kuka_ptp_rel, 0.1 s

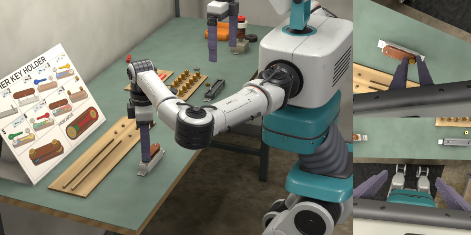R joints 130 9 -84 94 -50 97 -90, 304 27 266, 0 0 -100, 0 -100 0, 128. L joints 100 80 -93 116 -85 95 73, 378 381 60, 0 0 -100, -60 80 0, 23. Torso joints 301. Base. Camera -460 1591 963, 45 -75 -47, -86 -50 -3

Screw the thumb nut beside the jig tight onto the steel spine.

L: PTP_REL {A1 -0.52, A2 0.18, A3 0.58, A4 0.13, A5 -0.07, A6 0.03, A7 12.02}
